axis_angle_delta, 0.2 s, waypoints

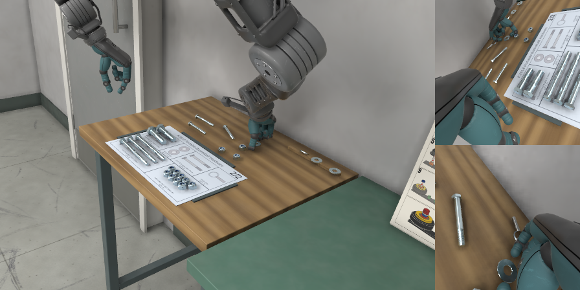R 480 -38 -5, 0 0 -100, 85 52 0, 24, tips 17 19 106, 16 74 107, 7 43 74, -10 40 66. L 182 246 129, -8 5 -100, -84 54 9, 4, tips 15 -33 124, 16 -61 126, 6 -44 74, -10 -40 66. Base. Camera -296 -847 568, 55 70 -46, 80 -59 5

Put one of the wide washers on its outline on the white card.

right position: -0.1 -0.1 -0.2; rotation: -0.84 0.52 -0.12 0.2; gripper: 1.6; thumb: 0.0 0.6 0.0; index: 0.0 -0.7 0.1; middle: 0.0 0.0 0.0; ring: 0.0 0.1 0.0
left position: 0.0 0.0 0.0; thumb: 0.0 0.0 0.0; index: 0.0 0.1 0.0; middle: 0.0 0.1 0.0; ring: 0.0 -0.1 -0.1
base: 0.0 0.0 0.0
